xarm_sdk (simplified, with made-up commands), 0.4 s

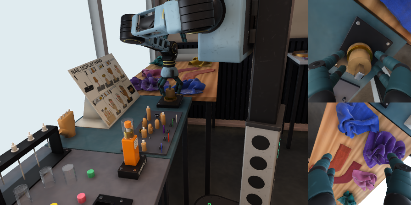R 463 -402 1117, 0 0 -100, 67 74 0, 112, tips 19 -66 131, 19 66 131, -19 66 131, -19 -66 131. L 352 -116 899, 1 0 -100, -68 -74 -1, 61, tips 19 39 131, 19 -39 131, -19 -38 131, -19 39 131. Base. Camera -177 860 1275, 51 -78 -36, -85 -52 -7
right.set_servo_cartesian([462.6, -402.0, 1117.3, 179.9, -0.2, 137.7])
right.set_gripper_position(850)
right.move_thumb(18.6, -65.9, 131.2)
right.move_index(18.6, 65.7, 131.2)
right.move_middle(-18.6, 65.7, 131.2)
right.move_ring(-18.6, -65.7, 131.2)
left.set_servo_cartesian([352.1, -116.3, 899.3, -179.5, -0.2, -42.6])
left.set_gripper_position(467)
left.move_thumb(18.9, 38.6, 130.6)
left.move_index(18.6, -38.9, 131.2)
left.move_middle(-18.6, -38.4, 131.0)
left.move_ring(-18.6, 38.6, 130.9)
base.move(0.0, 0.0, 0.0)

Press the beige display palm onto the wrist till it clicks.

right.set_servo_cartesian([462.6, -401.8, 1117.5, 179.9, -0.1, 137.7])
left.set_servo_cartesian([354.4, -113.5, 952.5, -179.7, -0.1, -41.6])
left.set_gripper_position(397)
left.move_thumb(18.9, 33.6, 130.6)
left.move_index(18.6, -33.9, 131.2)
left.move_middle(-18.6, -33.4, 131.0)
left.move_ring(-18.6, 33.6, 130.9)
base.move(-0.2, 0.0, 0.0)
